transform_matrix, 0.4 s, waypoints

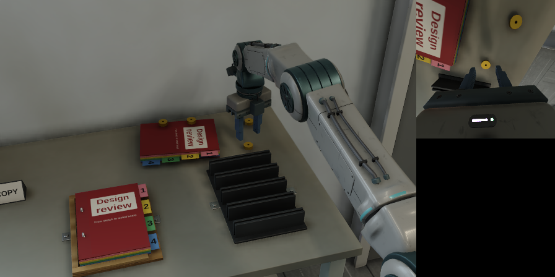R 315 -658 55, 0 0 -100, -80 -61 0, 46. Base. Camera 319 469 848, 7 -81 -59, -100 -7 -2
matrix: 0.606 -0.795 0.000 0.315 -0.795 -0.606 -0.001 -0.658 0.001 0.000 -1.000 0.055; gripper: 0.046
base: 0.000 0.000 0.000

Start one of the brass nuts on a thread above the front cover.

matrix: 0.606 -0.795 0.001 0.314 -0.795 -0.606 -0.001 -0.659 0.002 0.000 -1.000 0.017
